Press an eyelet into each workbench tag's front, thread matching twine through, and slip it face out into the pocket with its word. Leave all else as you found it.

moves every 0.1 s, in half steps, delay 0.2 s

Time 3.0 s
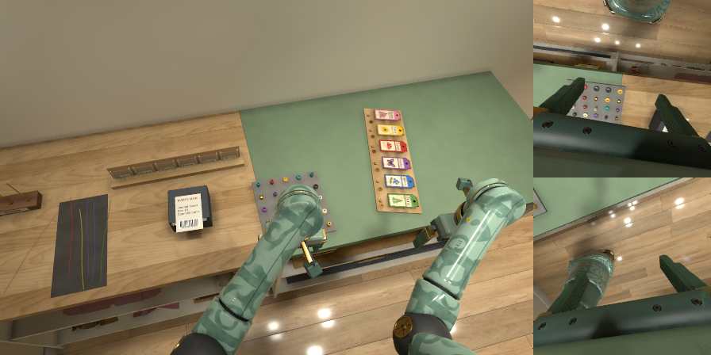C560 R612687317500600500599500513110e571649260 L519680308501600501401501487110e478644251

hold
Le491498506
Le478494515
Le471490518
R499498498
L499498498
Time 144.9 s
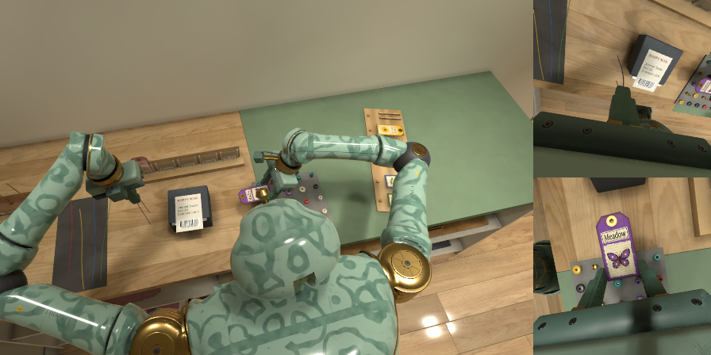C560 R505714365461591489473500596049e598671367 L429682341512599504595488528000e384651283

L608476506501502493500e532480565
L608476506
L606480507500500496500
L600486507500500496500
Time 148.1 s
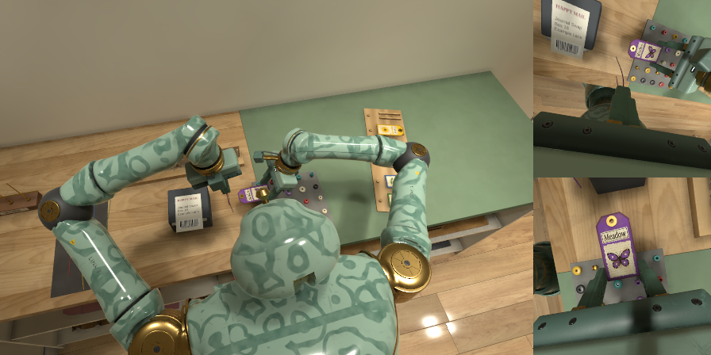C560 R505714365461591489473500596049e598672367 L480675344517598504595483527000e407643316

hold
hold
hold
hold
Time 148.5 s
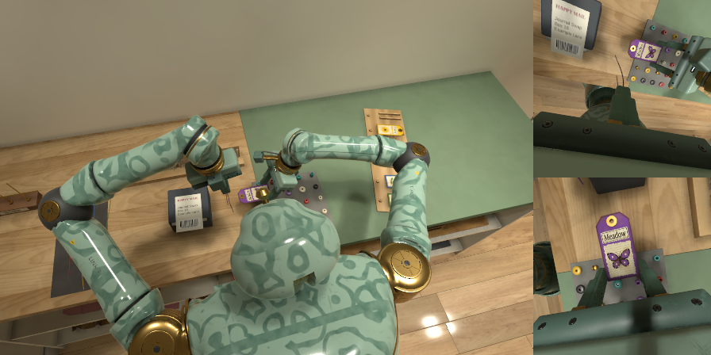C560 R505714365461591489473500596049e598672367 L480675344517598504595483527000e407643316

hold
hold
hold
hold
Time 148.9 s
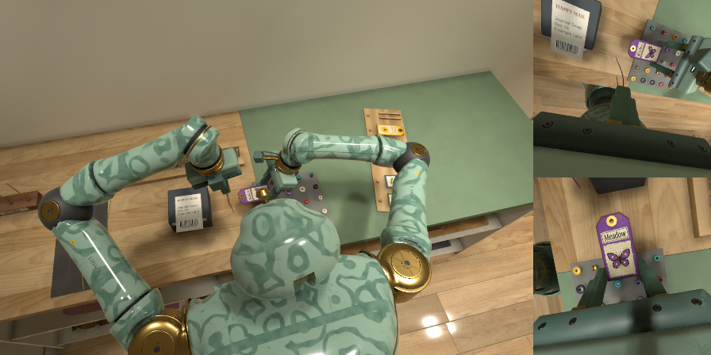C560 R505714365461591489473500596049e598672367 L480675344517598504595483527000e407643316

hold
hold
hold
hold
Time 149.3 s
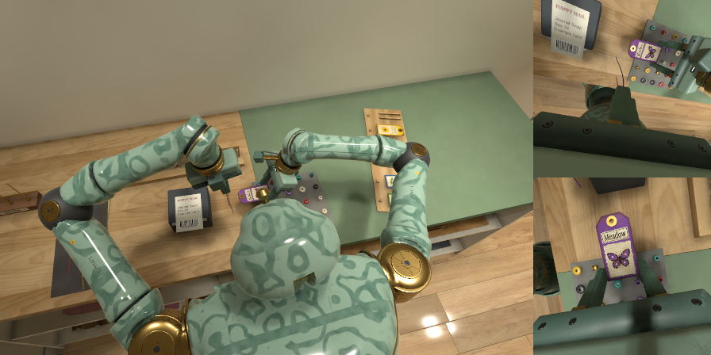C560 R505714365461591489473500596049e598672367 L480675344517598504595483527000e407643316

hold
hold
hold
hold
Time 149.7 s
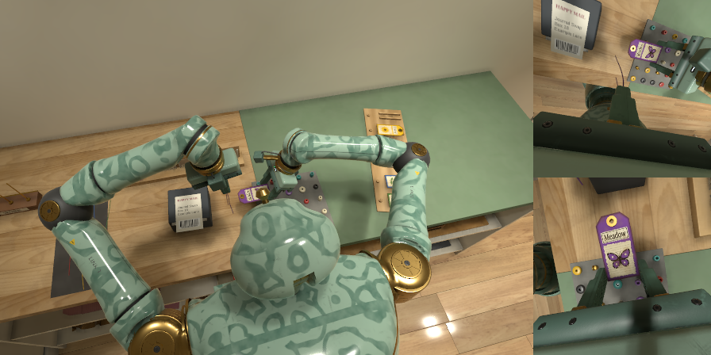C560 R505714365461591489473500596049e598672367 L480675344517598504595483527000e407643316

hold
hold
hold
hold
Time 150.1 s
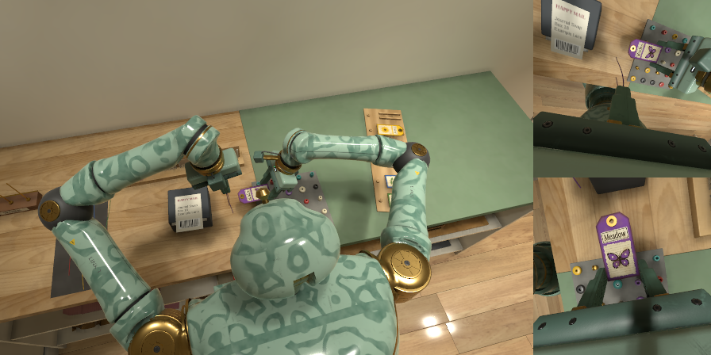C560 R505714365461591489473500596049e598672367 L480675344517598504595483527000e407643316

hold
hold
hold
hold
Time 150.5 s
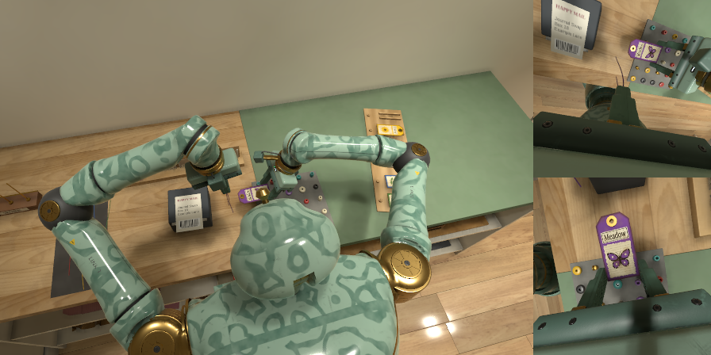C560 R505714365461591489473500596049e598672367 L480675344517598504595483527000e407643316

hold
hold
hold
hold
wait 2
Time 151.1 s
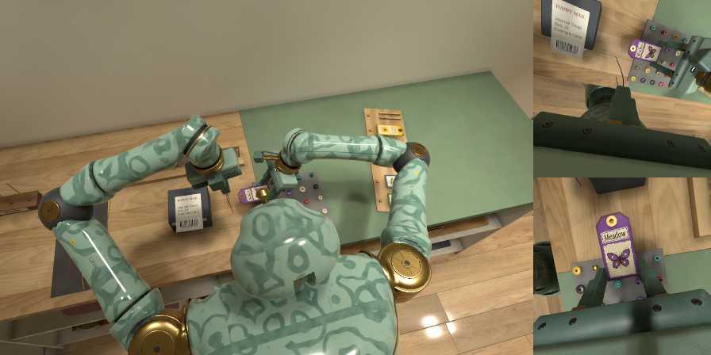C560 R505714365461591489473500596049e598672367 L480675344517598504595483527000e407643316

hold
hold
hold
hold
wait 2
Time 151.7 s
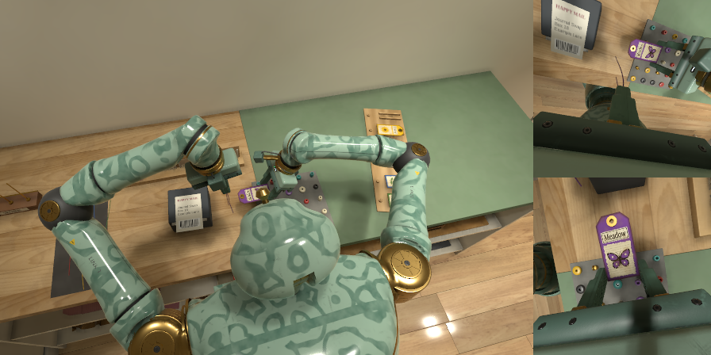C560 R505714365461591489473500596049e598672367 L480675344517598504595483527000e407643316

R489498483
R475498465
R467496455
R468494457
R477494468
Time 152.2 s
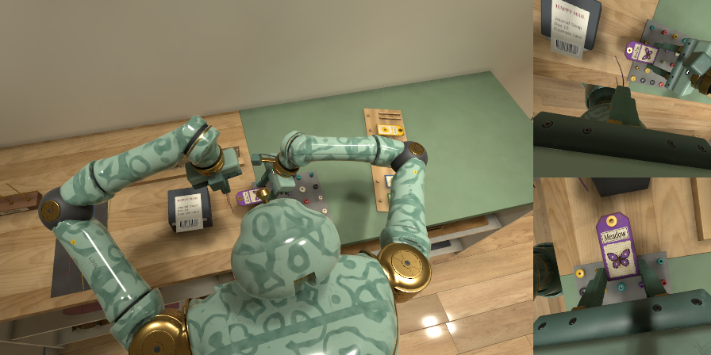C560 R502714360461591489473500596049e594671368 L480675344517598504595483527000e407643316

R486496480
hold
hold
hold
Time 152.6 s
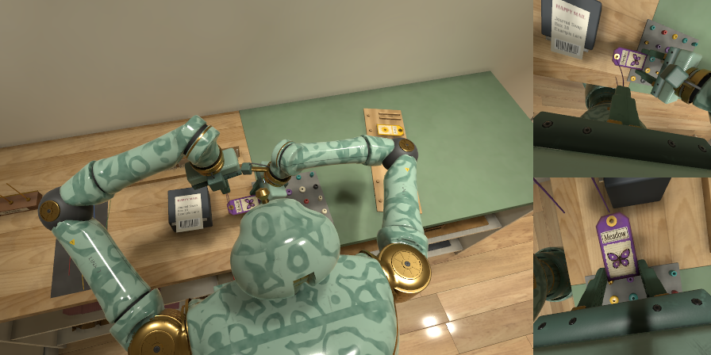C560 R497713355461591489473500596049e590670369 L480675344517598504595483527000e407643316

hold
hold
R499496498
R497494499
R497492499
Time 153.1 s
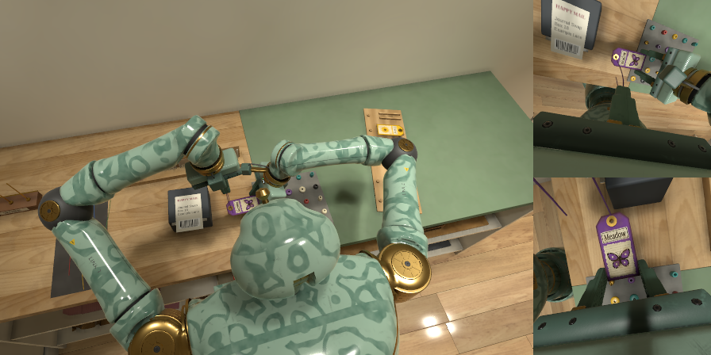C560 R497713355461591489473500596049e590670369 L480675344517598504595483527000e407643316

R498492501
R498488501
R498482501
R496478501
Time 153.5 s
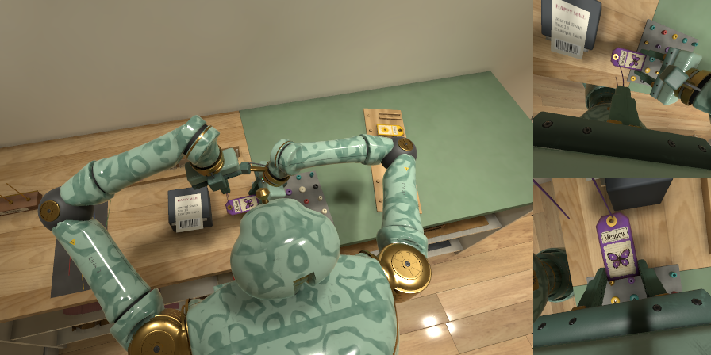C560 R496711355461591489473500596049e589669369 L480675344517598504595483527000e407643316

R496476501
R494476502
R494478502 L502500499
R496482501 L502508499503500497500
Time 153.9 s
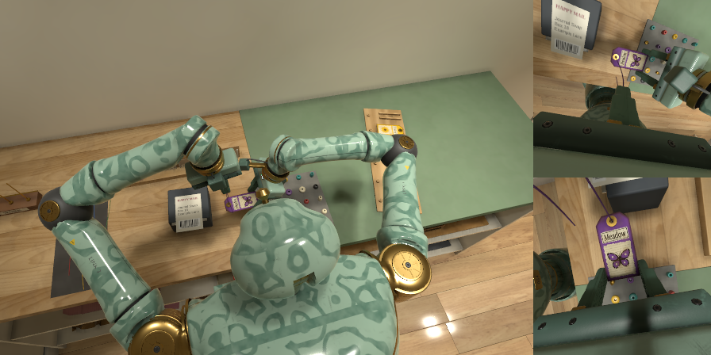C560 R496707356461591489473500596049e588666370 L480675344517598504595483527000e407643316

R498488501 L500518500503500492500
L499532498503500486500
L500544500505500481500
R499504498499500507500 L499554503506500478500
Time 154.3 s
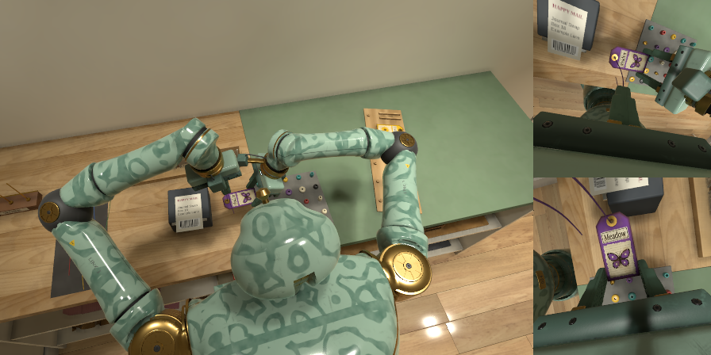C560 R495704356460591489473500596049e588664370 L480677344519598506594480527000e406646315

R499508498495500515500 L499558503506500478500
R499516498491500527500 L499558503506500483500
R497522499491500536500 L500550504
R497522497490500539500 L500536504501500497500
